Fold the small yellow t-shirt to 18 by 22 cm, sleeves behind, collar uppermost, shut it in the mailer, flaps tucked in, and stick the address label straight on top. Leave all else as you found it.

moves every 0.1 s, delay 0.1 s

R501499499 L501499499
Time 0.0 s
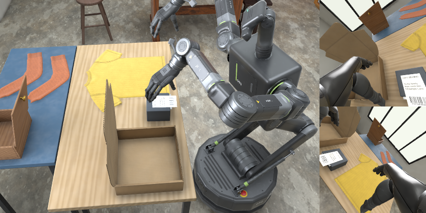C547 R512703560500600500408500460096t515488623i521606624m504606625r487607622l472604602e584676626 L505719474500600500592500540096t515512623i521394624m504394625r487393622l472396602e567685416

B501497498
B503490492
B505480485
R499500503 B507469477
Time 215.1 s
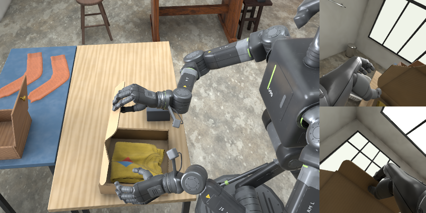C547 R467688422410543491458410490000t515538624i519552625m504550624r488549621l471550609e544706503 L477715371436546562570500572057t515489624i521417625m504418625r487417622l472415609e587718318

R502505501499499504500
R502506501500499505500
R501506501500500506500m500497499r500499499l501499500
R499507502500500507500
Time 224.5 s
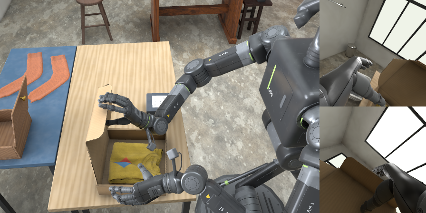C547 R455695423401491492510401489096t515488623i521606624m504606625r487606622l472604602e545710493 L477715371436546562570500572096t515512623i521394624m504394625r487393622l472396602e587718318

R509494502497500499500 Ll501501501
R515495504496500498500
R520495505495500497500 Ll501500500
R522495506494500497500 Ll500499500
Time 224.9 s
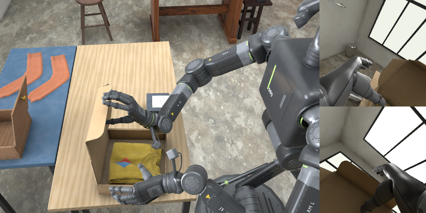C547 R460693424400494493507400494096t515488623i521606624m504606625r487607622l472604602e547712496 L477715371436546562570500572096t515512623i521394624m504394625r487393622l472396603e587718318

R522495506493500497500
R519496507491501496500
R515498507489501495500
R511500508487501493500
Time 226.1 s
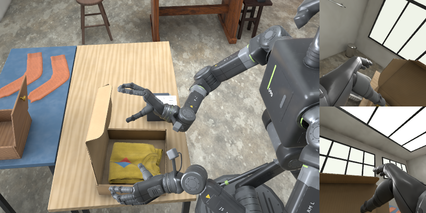C547 R473698436403521491478417551096t515488623i521606624m504607625r487607622l472604602e558725498 L477715371436546562570500572096t515512623i521394624m504394625r487393622l472396602e587718318

R503506518483501491500e508506503
R502505518483501492500e506504504
R501504517483501492500
R501503517483501491500 L500498502500499499500
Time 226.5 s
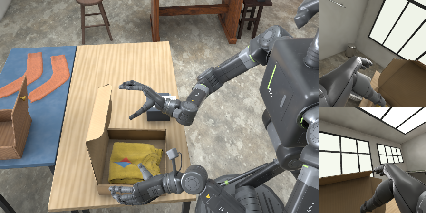C547 R473701443406529486469435570096t515488623i521606624m504607625r487607622l472604602e561727500 L477715371436546562570500572096t515512623i521394624m504394625r487393622l472396602e587718318

R500501516483501490500 L499496504501498499500
R499501515483501491500 L498494506502497499500
R499501516483501491500 L497493507502496498500
R499501516483501491500e503501501 L496492508503495498500
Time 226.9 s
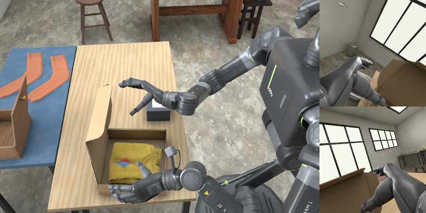C547 R473703449410537478463459583096t515488623i521606624m504607625r487607622l472604602e563729499 L476713373435546560567497575096t515512623i521394624m504394625r487393622l472396602e584719321

R499500516483501491500e501500501 L495492509504494498500
R499500516483501491500 L495492509504493498500
R499501515484501491500 L495492509503494498500
R498500514485500492500 L495490509503494498500
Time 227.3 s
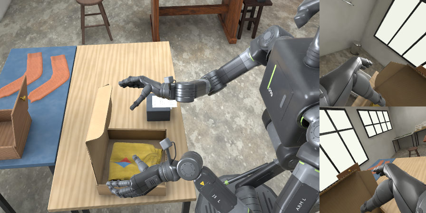C547 R472703455415542469460485590096t515488623i521606624m504607625r487607622l472604602e564730499 L473710376431545557560491580096t515512623i521394624m504394625r487393622l472396602e579721327

R498500513486500492500 L496491509504494497500
R498500512487501493500 L496491510504494497500
R498500511488501493500 L495491509504494498500
R498499510490501494500e498498501 L495491509504494498500
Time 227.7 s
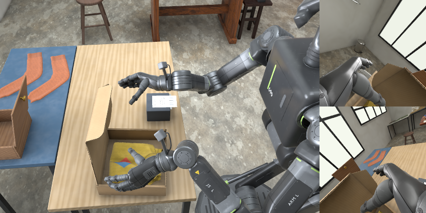C547 R471704459419544462460507591096t515488623i521606624m504607625r487607622l472604602e564730498 L471707379428545553552484584096t515512623i521394624m504394625r487393622l472396602e573721334

R499499509491500495500e497498502 L496491509504494498500
R499499508492500496500e498499501 L497492508503494498500
R499499507493500497500 L497493507502495498500
R499498505495501498500 L498494505502497499500
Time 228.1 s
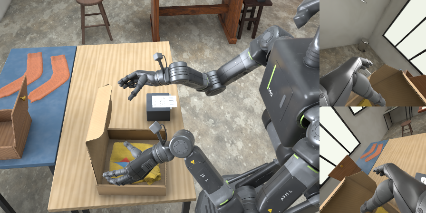C547 R470704462422544456461520590096t515488623i521606624m504607625r487607622l472604602e563730498 L469704382425545549544478587096t515512623i521394624m504394625r487393622l472396602e567721340

R500499503497501498500 L499496503502498499500
L500498501
hold
hold
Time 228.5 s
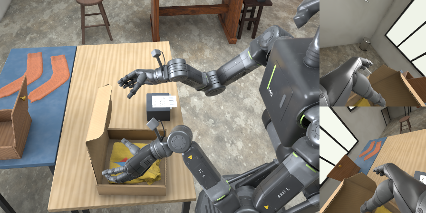C547 R470704463422545456462523590096t515488623i521606624m504607625r487607622l472604602e563730498 L468703383425545549543476587096t515512623i521394624m504394625r487393622l472396602e566720342

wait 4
R501499499
L501498499
hold
hold
hold
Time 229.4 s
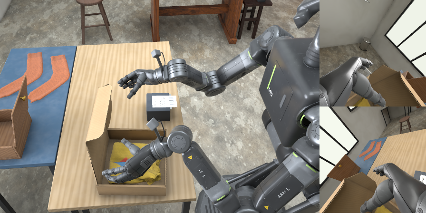C547 R470704462422545456462523590096t515488623i521606624m504607625r487607622l472604602e563730498 L468703383425545549543476587096t515512623i521394624m504394625r487393622l472396602e566720342

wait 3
Lt518502499l497494496
Ll495493495
Lt518501498l496492495
Lt517500497l497492494
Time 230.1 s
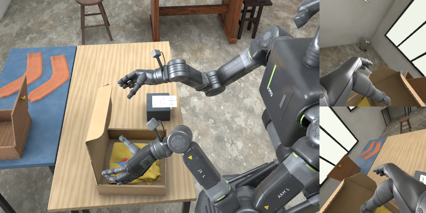C547 R470704462422545456462523590096t515488623i521606624m504607625r487607622l472604602e563730498 L468703383425545549543476587096t534514622i521394624m504394625r487393622l468389597e566720342

Lt515500497
Lt511500498l499497497
Lt512499497
Lt515499495
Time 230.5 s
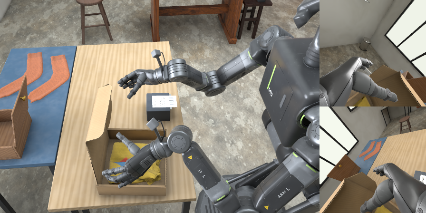C547 R470704462422545456462523590096t515488623i521606624m504607625r487607622l472604602e563730498 L468703383425545549543476587096t551514618i521394624m504394625r487393622l466383593e566720342

Lt516499494
Lt516498493
Lt516497492
Lt515497491
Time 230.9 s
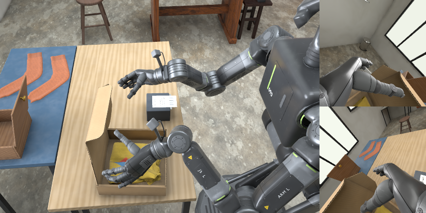C547 R470704462422545456462523590096t515488623i521606624m504607625r487607622l472604602e563730498 L468703383425545549543476587096t572512610i521394624m504394625r487393622l466383592e566720342

Lt515497491
Lt513497491
Lt512497491
Lt512495489
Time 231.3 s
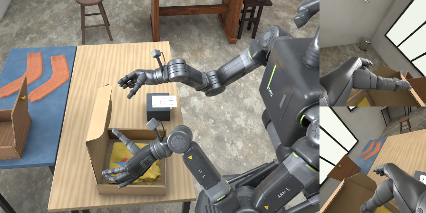C547 R470704462422545456462523590096t515488623i521606624m504607625r487607622l472604602e563730498 L468703383425545549543476587096t590507598i521394624m504394625r487393622l466383592e566720342

Rt517498499l497506496 Lt512495488
Rt518498499l496505497 Lt510495489
Rt516499499l497504497 Lt508497492
Rt513500498l498504497 Lt508496490
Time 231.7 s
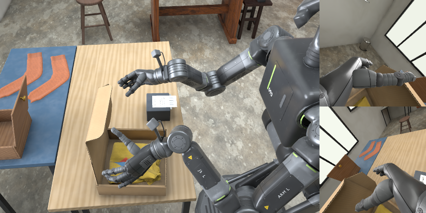C547 R470704462422545456462523590096t531486622i521606624m504607625r487607622l469608600e563730498 L468703383425545549543476587093t603502585i521394624m504394625r487393622l466383592e566720342

Rt513500498l498505496 Lt508495489
Rt513500498l498505497 Lt508493487
Rt512500497l498504496 Lt508494486
Rt515501495l499504496 Lt507494487
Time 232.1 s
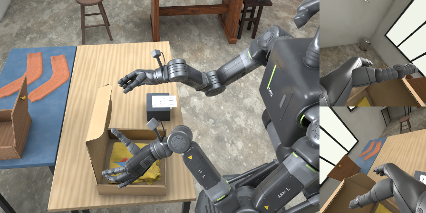C547 R470704462422545456462523590096t547486620i521606624m504607625r487607622l467612597e563730498 L468703383425545549543476587086t613495571i521394624m504394625r487393622l466383592e566720342

Rt516501494l499504496 Lt505495489
Rt514501495 Lt505493486
Rt511501495 Lt505493485
Rt512502494 Lt504493486
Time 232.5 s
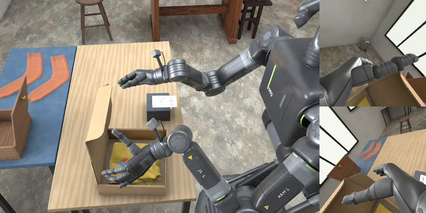C547 R470704462422545456462523590096t567487612i521606624m504607625r487607622l466616593e563730498 L468703383425545549543476587077t621486550i521394624m504394625r487393622l466383592e566720342

Rt513503493 Lt502495491
Rt512502493
R500499500t512503492 L500499501
R498498500t513503491 L498499501
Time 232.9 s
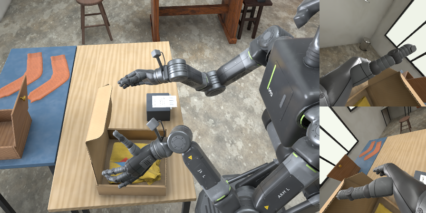C547 R470704462422545456462523590096t581490604i521606624m504607625r487607622l466616593e563730498 L468703383425545549543476587072t623481542i521394624m504394625r487393622l466383592e566720342

R494498499500501500500t513504490 L495499502499499501500
R492499499t512504490 L492500502
R490499498501501500500t512505488e492494499 L490500502499498500500
R490498498501502500500t511506487e491491502 L490499502499498500500
